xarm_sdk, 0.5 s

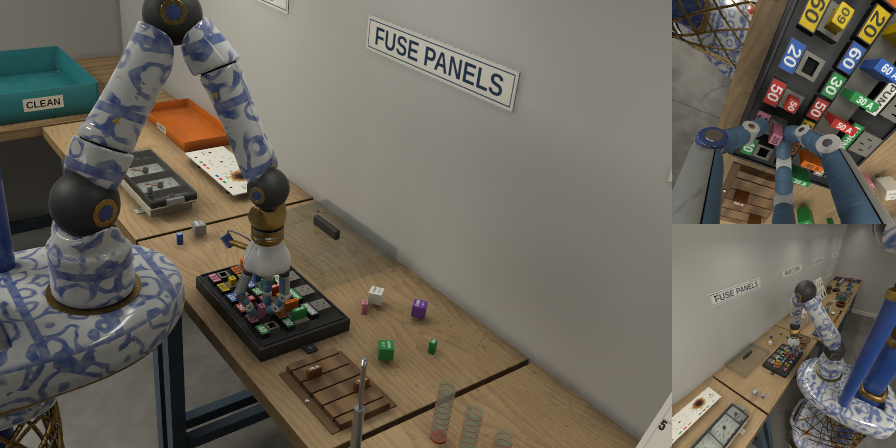R 350 -99 60, 2 1 -100, 100 -6 1, 14, tips 0 -29 147, 7 4 147, -8 4 147. Base. Camera -242 -1103 874, 52 71 -48, 82 -56 7
arm.set_servo_cartesian([350.3, -99.4, 59.6, 179.2, -0.7, 86.6])
arm.set_gripper_position(87)
arm.move_thumb(0.0, -28.6, 146.7)
arm.move_index(7.3, 4.0, 147.1)
arm.move_middle(-7.7, 4.2, 147.0)
base.move(0.0, 0.0, 0.0)

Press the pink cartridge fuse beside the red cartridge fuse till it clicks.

arm.set_servo_cartesian([347.8, -99.7, 79.8, 179.5, -0.6, 87.9])
arm.set_gripper_position(84)
arm.move_thumb(0.0, -29.1, 146.2)
arm.move_index(7.1, 3.7, 147.1)
arm.move_middle(-7.3, 4.3, 146.8)
base.move(0.0, -0.1, 0.0)
